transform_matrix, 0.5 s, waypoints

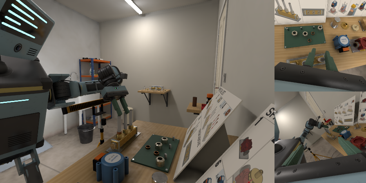R 425 -140 277, 0 100 -7, 92 -3 -39, 110. L 478 350 163, 61 -6 -79, -9 -100 0, 29. Camera 901 -47 324, -65 75 -13, 76 65 0
right matrix: 0.392 0.920 -0.002 0.425 0.065 -0.025 0.998 -0.140 0.918 -0.391 -0.070 0.277; gripper: 0.110
left matrix: 0.786 -0.090 0.611 0.478 -0.069 -0.996 -0.059 0.350 0.614 0.004 -0.789 0.163; gripper: 0.029

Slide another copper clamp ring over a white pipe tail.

right matrix: 0.393 0.920 -0.002 0.425 0.065 -0.026 0.998 -0.140 0.917 -0.392 -0.070 0.277
left matrix: 0.917 0.297 0.265 0.565 0.285 -0.955 0.083 0.403 0.277 -0.001 -0.961 0.051
